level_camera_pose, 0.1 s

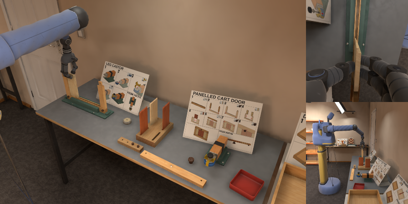R -612 867 1704, -6 100 0, -54 -4 -84, 3, tips 0 -14 175, 15 12 177, -15 12 178. Base. Camera 1101, -1 54 84, 100 2 0
R347717676494600500446496416003t500500500i500500500m500500500 B500500500

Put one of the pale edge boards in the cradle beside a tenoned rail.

R346717676494600500447496416000t500520490i500483492m500485493
